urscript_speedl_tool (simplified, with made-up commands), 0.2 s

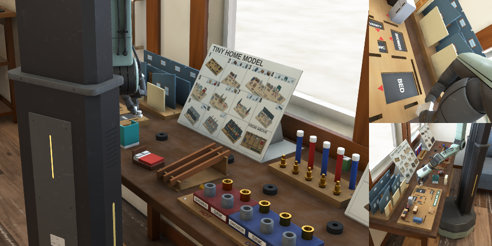R -160 669 1898, 26 96 -3, 25 -3 97, 4, tips 19 40 148, 21 72 149, 8 54 76, -13 52 67. Base. Camera 721, 1 36 93, 100 -2 0

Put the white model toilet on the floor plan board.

speedl(in_tool([0.031, 0.016, -0.015, -0.22, 0.05, -0.72]), a=5)
rq_move(255)
set_thumb([0.000, 0.000, 0.000])
set_index([0.000, 0.000, 0.000])
set_middle([0.000, 0.000, 0.000])
set_ring([0.000, 0.000, 0.000])
set_base([0.000, 0.000, 0.00])
